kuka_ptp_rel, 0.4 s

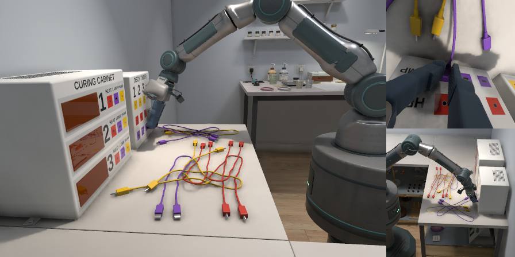R joints -10 43 79 23 41 -28, 729 186 55, 26 30 -92, -41 89 18, 11. Torso joints 38. Base. Camera 164 904 314, 45 -84 -30, -88 -47 -3

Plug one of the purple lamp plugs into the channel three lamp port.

PTP_REL {A1 0.06, A2 -0.27, A3 0.59, A4 0.16, A5 -0.24, A6 -0.24}
GRIP(0.3)
